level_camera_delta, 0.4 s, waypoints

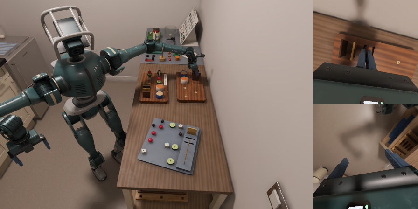R -546 778 474, 0 100 0, 72 0 69, 110. L 329 917 1300, 40 92 -2, -4 0 -100, 5. Base. Camera 1011, 0 70 72, 100 0 0

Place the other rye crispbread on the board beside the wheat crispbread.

R501500500 L506504501500500499502 B500500500
